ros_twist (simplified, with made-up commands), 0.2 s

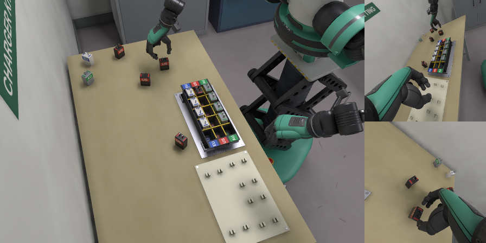R 535 -243 886, -21 4 -98, 95 -20 -22, 40, tips 15 19 124, 24 74 126, 6 75 126, -10 40 67, -21 39 60. L 401 371 1005, 3 -3 -100, -62 78 -5, 13, tips 15 -33 124, 24 -61 126, 6 -61 125, -10 -41 66, -22 -39 60. Base. Camera 857 701 1751, -24 -54 -80, -92 40 0

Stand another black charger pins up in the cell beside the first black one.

right_twist: {linear: {x: 0.005, y: 0.002, z: -0.077}, angular: {x: 0.00, y: 0.00, z: 0.04}}
right_gripper: {position: 0.036}
right_thumb: {thumb_x: 0.000, thumb_y: 0.017, thumb_z: 0.000}
right_index: {index_x: 0.000, index_y: -0.020, index_z: 0.000}
right_middle: {middle_x: 0.000, middle_y: -0.013, middle_z: 0.000}
right_ring: {ring_x: 0.000, ring_y: 0.000, ring_z: 0.000}
right_little: {little_x: 0.000, little_y: 0.000, little_z: 0.000}
left_twist: {linear: {x: 0.000, y: 0.000, z: 0.000}, angular: {x: 0.00, y: 0.00, z: 0.00}}
left_gripper: {position: 0.014}
left_thumb: {thumb_x: 0.000, thumb_y: 0.000, thumb_z: 0.000}
left_index: {index_x: 0.000, index_y: 0.000, index_z: 0.000}
left_middle: {middle_x: 0.000, middle_y: 0.000, middle_z: 0.000}
left_ring: {ring_x: 0.000, ring_y: 0.000, ring_z: 0.000}
left_little: {little_x: 0.000, little_y: 0.000, little_z: 0.000}
cmd_vel: {linear: {x: 0.000, y: 0.000}, angular: {z: 0.00}}
